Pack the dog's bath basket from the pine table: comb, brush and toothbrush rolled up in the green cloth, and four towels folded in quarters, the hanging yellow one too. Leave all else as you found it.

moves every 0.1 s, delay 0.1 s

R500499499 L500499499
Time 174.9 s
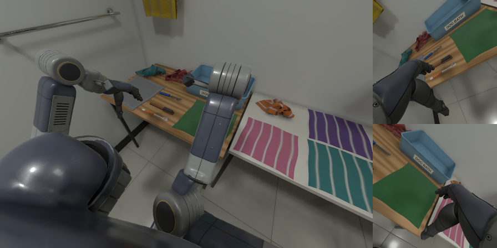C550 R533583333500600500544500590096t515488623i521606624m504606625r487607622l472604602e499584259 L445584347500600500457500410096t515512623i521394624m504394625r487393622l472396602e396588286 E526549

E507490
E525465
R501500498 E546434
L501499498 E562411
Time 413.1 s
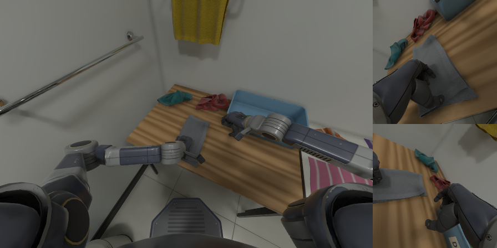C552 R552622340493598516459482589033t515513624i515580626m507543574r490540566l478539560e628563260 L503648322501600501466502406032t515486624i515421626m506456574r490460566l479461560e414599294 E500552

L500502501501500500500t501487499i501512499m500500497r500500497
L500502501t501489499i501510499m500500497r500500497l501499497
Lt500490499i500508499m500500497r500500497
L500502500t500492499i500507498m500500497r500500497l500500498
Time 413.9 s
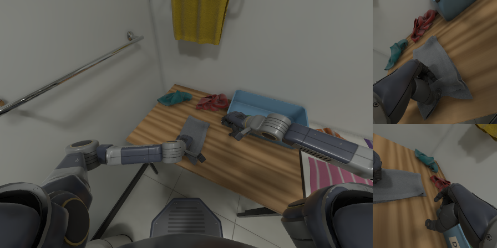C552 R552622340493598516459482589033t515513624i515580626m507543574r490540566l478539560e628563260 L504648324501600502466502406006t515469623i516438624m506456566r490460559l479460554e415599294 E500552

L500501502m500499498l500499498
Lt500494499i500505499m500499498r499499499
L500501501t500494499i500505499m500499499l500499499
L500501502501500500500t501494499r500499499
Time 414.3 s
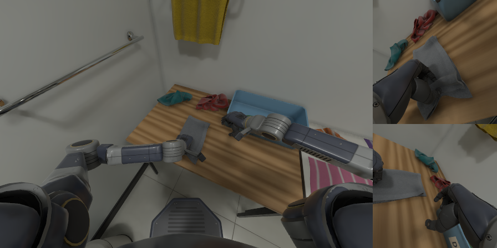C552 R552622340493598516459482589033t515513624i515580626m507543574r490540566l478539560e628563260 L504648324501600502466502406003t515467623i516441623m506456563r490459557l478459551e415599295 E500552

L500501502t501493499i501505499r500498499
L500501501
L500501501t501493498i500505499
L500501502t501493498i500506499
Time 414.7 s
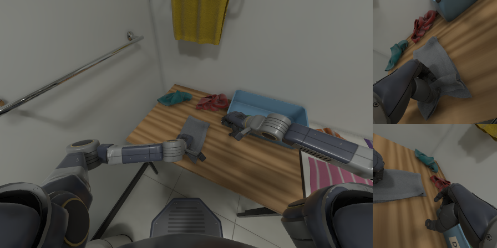C552 R552622340493598516459482589033t515513624i515580626m507543574r490540566l478539560e628563260 L504648325501600503466503406001t515465623i517442624m506455563r490457556l478458551e415599295 E500552

L500501502t501492498
L500501501i501506498
L500501501t501491498i501506498
L500502502
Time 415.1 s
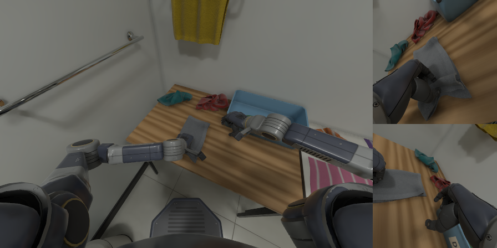C552 R552622340493598516459482589033t515513624i515580626m507543574r490540566l478539560e628563260 L504648326501600503466503406001t515465623i516444624m506455563r490457556l478458551e415599295 E500552

hold
L500501500i501507498
hold
hold
Lt501490498
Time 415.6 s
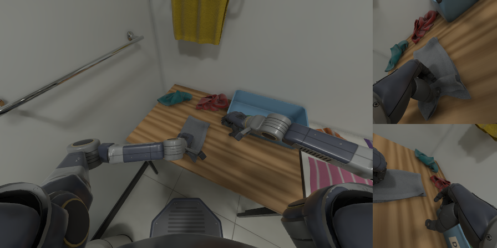C552 R552622340493598516459482589033t515513624i515580626m507543574r490540566l478539560e628563260 L505648326501600503466503406000t514465624i516443624m506455563r490457556l478458551e416599295 E500552

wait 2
Li501508498
Lt502490497
Li502509497
Lt502489497i502509497
hold
L500499500i501509497
L500497501
L500494501i501510497
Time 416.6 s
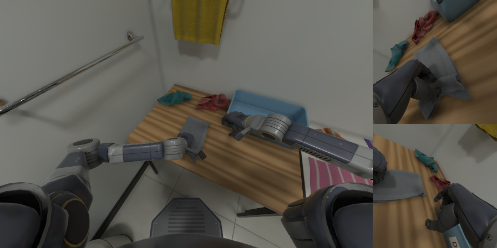C552 R552622340493598516459482589033t515513624i515580626m507543574r490540566l478539560e628563260 L505647327501600503466503406000t515464624i517443625m506455563r490457556l478458551e416599295 E500552

L500491501t501489496
L501489502501500499500e501494506
L501487503t501488496
L501486504500500500500
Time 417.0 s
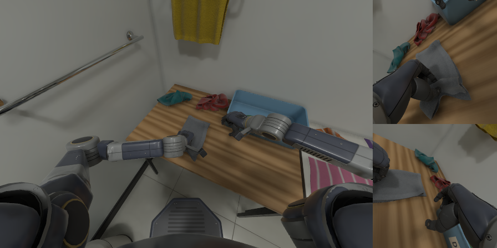C552 R552622340493598516459482589033t515513624i515580626m507543574r490540566l478539560e628563260 L505643328501600503466504406000t515464624i516444625m506455563r490457556l478458551e416597297 E500552

L502486505
L501491503
hold
hold
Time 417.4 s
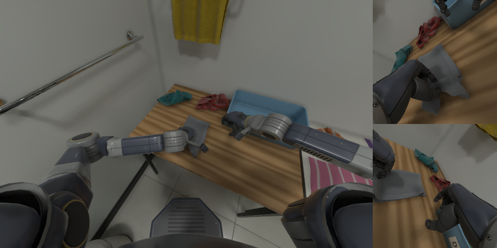C552 R552622340493598516459482589033t515513624i515580626m507543574r490540566l478539560e628563260 L506639329501600503466503406000t515464624i516444625m506455563r490457556l478458551e417595299 E500552

hold
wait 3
L501493503498500501500
L502486507497500501500
L503484509496500501500
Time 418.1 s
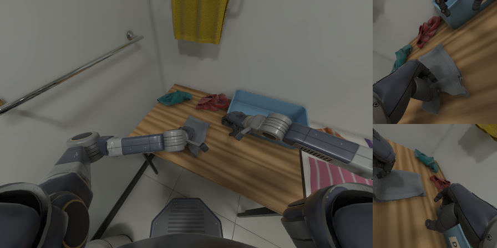C552 R552622340493598516459482589033t515513624i515580626m507543574r490540566l478539560e628563260 L506637330501600502466502406000t515464624i516444625m506455563r490457556l478458551e417594300 E500552

L504486510496500502500
L505488511495500502500
L504489512495500501500
L504491513495500501500e509487510
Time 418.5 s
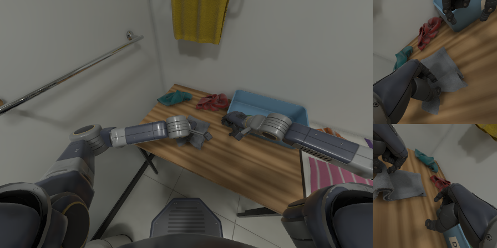C552 R552622340493598516459482589033t515513624i515580626m507543574r490540566l478539560e628563260 L508631334498600495466495406000t515464624i516444625m506455563r490457556l478458551e421590304 E500552

L505493515495500502500
L506494517495500502500
L506494518495500502500
L506495519495500502500
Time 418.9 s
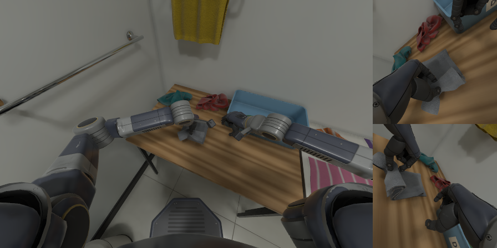C552 R552622340493598516459482589033t515513624i515580626m507543574r490540566l478539560e628563260 L510629341495599487466487407000t515464624i516444625m506455563r490457556l478458551e426585308 E500552

L507497519495500502500
L507500519494500502500
L507503520493500502500
L506507520493500502500
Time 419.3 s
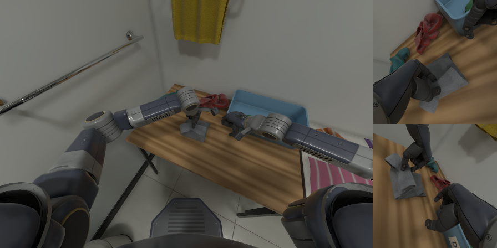C552 R552622340493598516459482589033t515513624i515580626m507543574r490540566l478539560e628563260 L513627349492597479467477408000t515464624i516444625m506455563r490457556l478458551e433582312 E500552

L506509520494500502500
L506511519494500502500e524494505
L506511517494500502500e525492505
L504510514495500502500
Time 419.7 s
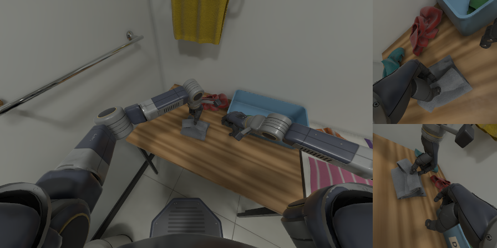C552 R552622340493598516459482589033t515513624i515580626m507543574r490540566l478539560e628563260 L516631358488594468468466412000t515464624i516444625m506455563r490457556l478458551e443579314 E500552

L503510511496500502500
L503510509496500501500
L503511508496500501500
L502512508496500502500
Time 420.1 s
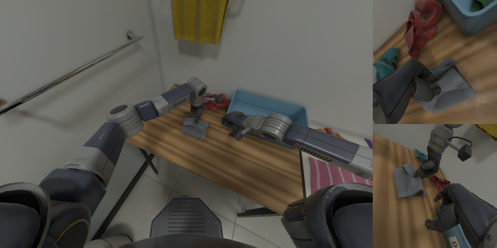C552 R552622340493598516459482589033t515513624i515580626m507543574r490540566l478539560e628563260 L518636364486591461469458415000t515464624i516444625m506455563r490457556l478458551e453578315 E500552

L501511506497500502500
L500506503498500501500
hold
hold
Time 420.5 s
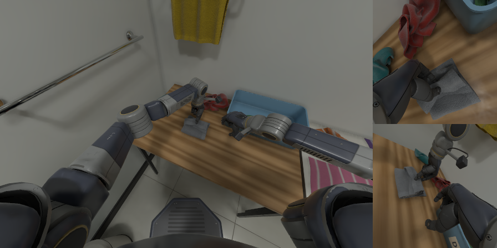C552 R552622340493598516459482589033t515513624i515580626m507543574r490540566l478539560e627563260 L519641366483588456470453417000t515464624i516444625m506455563r490457556l478458551e461577314 E500552

hold
R499499499
hold
L500500499501500499500t501489497i501508497m500500501r500500501l500500501
L500501501503500499500t501494499i501504499m500501505r500502503
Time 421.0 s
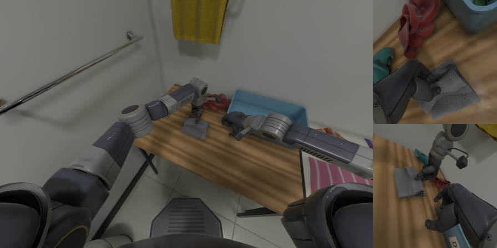C552 R552622340493598516459482589033t515513624i515580626m507543574r490540566l478539560e628563260 L519641366484588456470453417000t515464624i516444625m506455563r490457556l478458551e461577314 E500552

L500501503504500499500t501502500i500496500m500501510r500503506l501501504
L501501503504500498500t500504500i499494500m500500506r500501505l501502505
L500500502505500498500t500508500i498491500m500500503r500501503
L499500500505499498500t500508500i498492500m500500502r500500502
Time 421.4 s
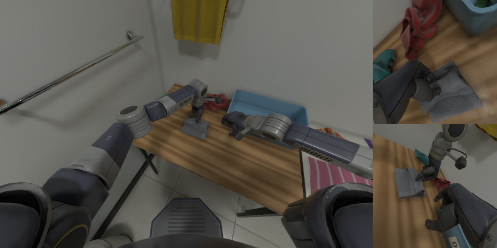C552 R552622340493598516459482589033t515513624i515580626m507543574r490540566l478539560e628563260 L520641368485591460469458415002t515466624i516440625m507456571r490459561l479459555e459578314 E500552

L499499500505500498500t501507500i500493500m500501503r500500502l500500502
L499499499506500498500i500497500m500500502r500500502
L498498498507500497500t500504500i500496500m500500502r500500502l500500502
L498497496508500497500r500500502
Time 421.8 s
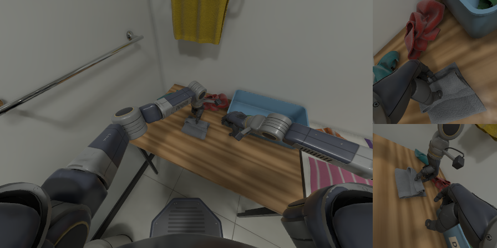C552 R552622340493598516459482589033t515513624i515580626m507543574r490540566l478539560e628563260 L520642369488594468468466412015t515474624i515432625m507457573r490459564l478460558e454580314 E500552

L498496496508500497500t500505500i500495500
L499495497507500497500l500501501
L498495497507500497500t500505500i500495500e486501499
L498496496508500497500t500504500e486500499
